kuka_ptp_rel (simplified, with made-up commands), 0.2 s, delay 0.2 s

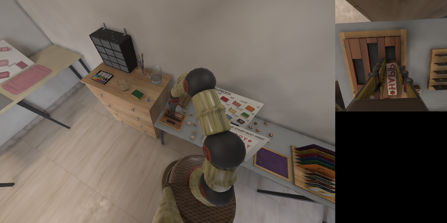R joints -21 29 36 84 0 30 -49, 570 209 44, 0 0 -100, 94 -33 0, 25. Torso joints 282. Base. Camera 45 202 957, 50 6 -86, 12 -99 0

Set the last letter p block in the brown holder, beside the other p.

GRIP(40.1)
